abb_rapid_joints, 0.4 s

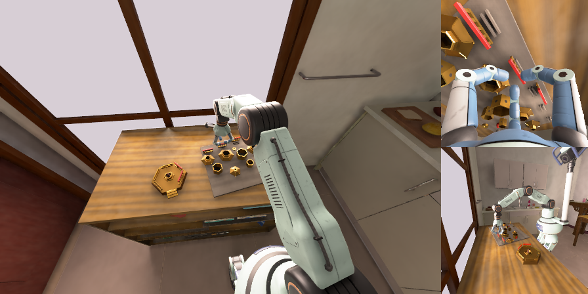R joints -11 56 61 -1 58 61, 632 132 57, -1 1 -100, 66 -75 -1, 24, tips 0 -19 132, 17 10 132, -17 10 132. Torso joints 307. Base. Head -6 50. Camera 47 201 715, 64 -7 -77, -11 -99 0
MoveAbsJ [-11.4,56.1,60.7,-0.9,58.1,60.6], vmax, fine, tool0;
g_MoveTo 23.5;
Set_thumb [0.0,-19.5,132.2];
Set_index [17.4,10.0,132.2];
Set_middle [-17.2,9.9,132.1];
Set_torso [306.9];
Set_base [0.0,0.0,0.0];
Set_head [-6.1,50.0];

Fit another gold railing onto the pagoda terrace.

MoveAbsJ [-11.0,56.7,60.3,-1.0,57.7,60.3], vmax, fine, tool0;
g_MoveTo 23.6;
Set_thumb [0.0,-19.4,132.2];
Set_index [18.2,9.9,131.5];
Set_middle [-17.1,9.7,132.2];
